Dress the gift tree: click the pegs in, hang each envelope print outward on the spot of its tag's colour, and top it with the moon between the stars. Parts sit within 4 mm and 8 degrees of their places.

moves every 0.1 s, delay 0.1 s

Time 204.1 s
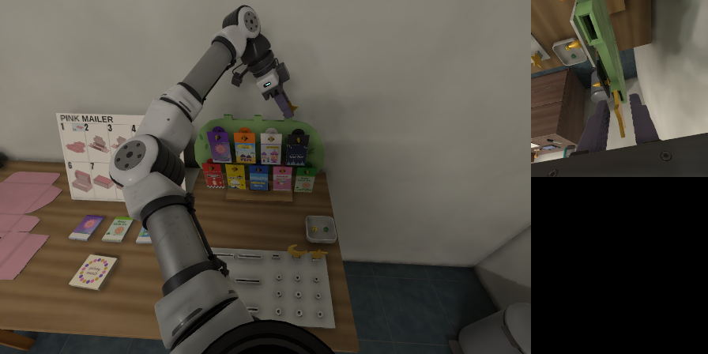C544 R517577396551586497507500600026e451561323

hold
R496493500
R491485500500500500504
R488478500
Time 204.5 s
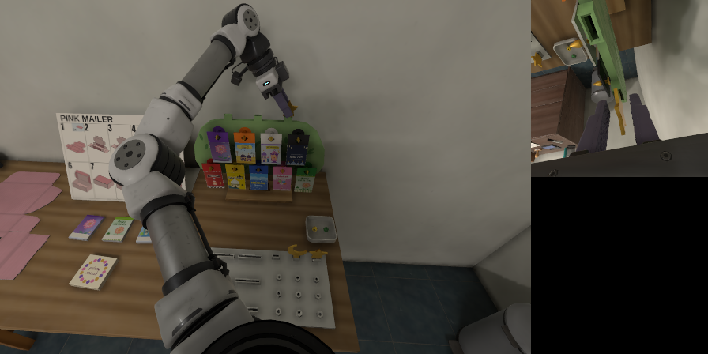C544 R516575396550586497507500600026e451561323

R486477499
R485478492
R485482482
R491498469
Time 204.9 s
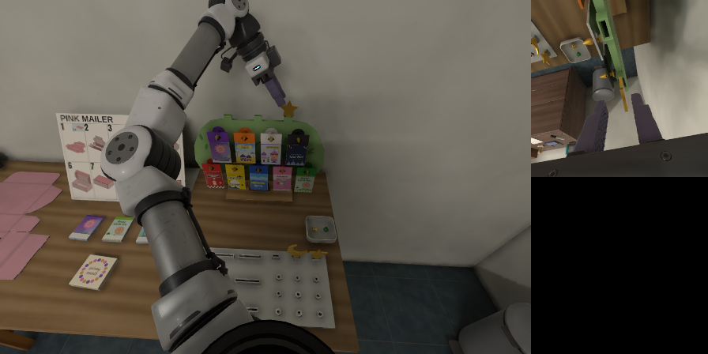C544 R511566395551586497507500600030e451556322

R498516459
R505530456
R508535456
R510539458499500500500
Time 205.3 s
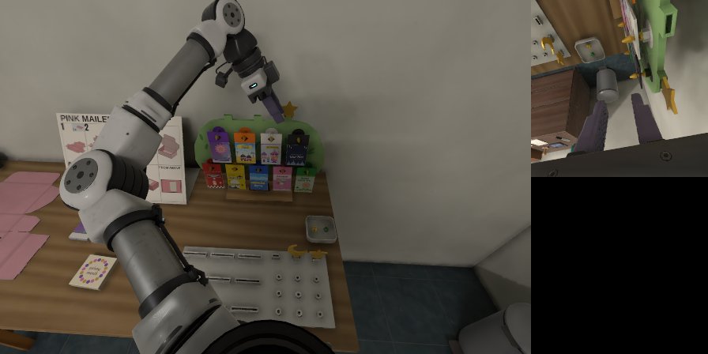C544 R511573379550586497507499600030e439561313

R511541459
R512542460
R512542461
R511543462
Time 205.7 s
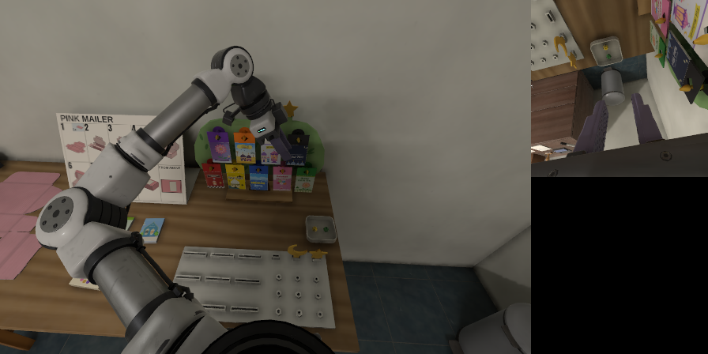C544 R515589363550586497506500600030e429573304

R511543463
R510544464500500500500
R510545465
R510546466
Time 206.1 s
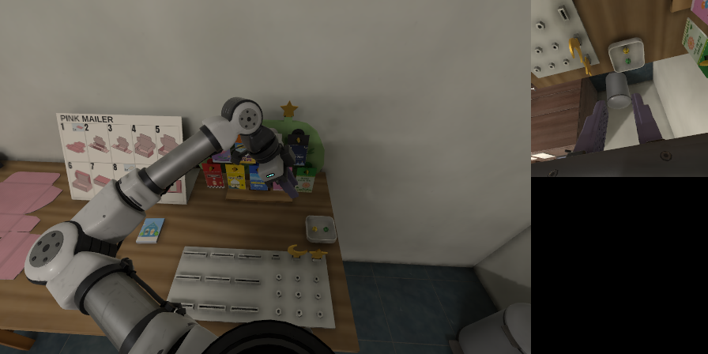C544 R519607348550586497506500600030e424584296

R509546467
R507546469
R505544472
R503535479
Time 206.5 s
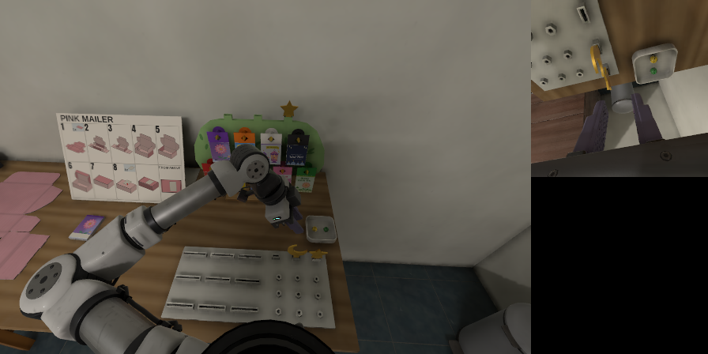C544 R523625335551586497506500600030e421595287

R501525487
R500513494500500501500
hold
hold
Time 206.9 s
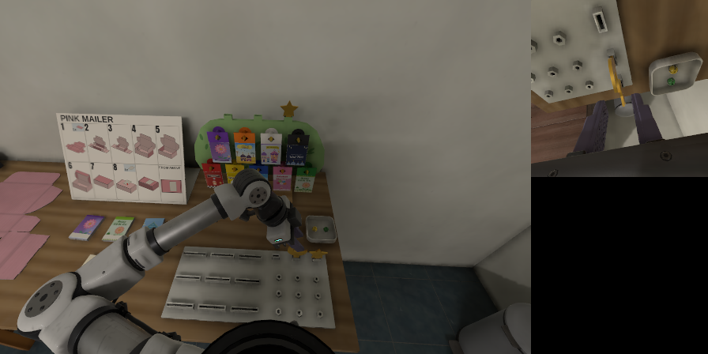C544 R523634330550586497506500600030e420601282

R500500500
hold
R500506500500500500490
R500515500
R500525500499499500500
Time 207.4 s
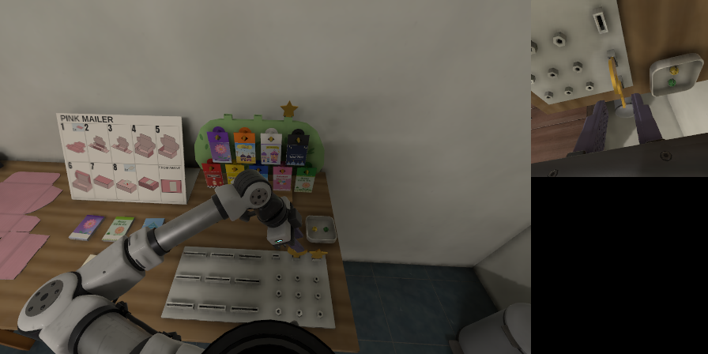C544 R523635330550587497507500600030e420601282

R500529500
R499529500
R499526500
R500518500
